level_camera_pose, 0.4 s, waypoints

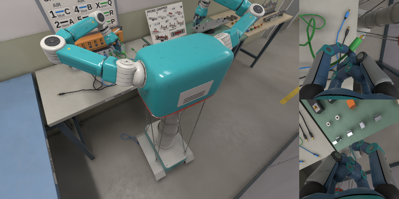R 347 479 1102, -15 98 14, 71 20 -67, 0, tips 0 18 95, 15 0 123, 0 -16 67, -15 0 123. L -184 527 809, 43 90 -5, 89 -44 -10, 0, tips 0 -18 95, 11 0 122, 0 16 67, -5 0 120. Base. Camera 1597, 1 78 62, 100 -1 0
R587620525485598514571520433000t500500500i500500500m500500500r500500500 L454632452543590495589456490000t500500500i500500500m500500500r500500500 B500500500

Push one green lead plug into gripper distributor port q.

R587620525485598515571521432000t500505488m500500509 L460626455546588513585453525000t500494490i487500492m500501509r513500491
